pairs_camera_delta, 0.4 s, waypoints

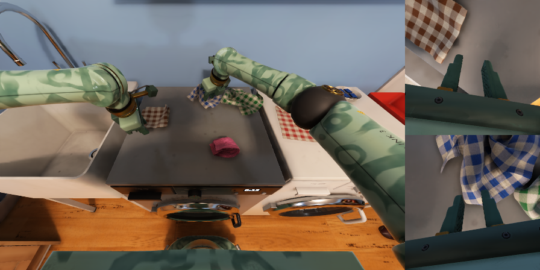R 29 -179 634, -24 30 92, 83 -42 36, 28. L -208 -29 479, 1 37 93, 36 87 -35, 31. Base. Head 0 52. Camera 1297, 0 -62 -78

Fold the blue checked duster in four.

R: position x=-7 y=+19 z=+41 rotation rx=-0.2 ry=+2.7 rz=+3.4 grip=-3 | L: position x=+0 y=+0 z=+0 | base forward=+0 left=+0 turn_left=+0.0 | head pan=+0.2 tilt=+0.0
